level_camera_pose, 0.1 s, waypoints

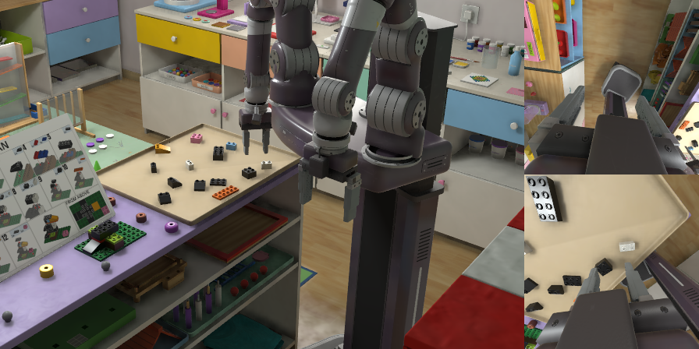R -6 935 2001, 0 100 -1, 98 1 20, 47. L 136 702 1250, 0 100 0, -76 0 65, 94. Base. Camera 1777, 1 45 89, 100 -1 0
R498734750500600499598501520047 L534676562500600500424500565094 B500500500

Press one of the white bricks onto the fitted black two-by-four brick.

R506741758500600499599500514047 L534676562500600500425500566094
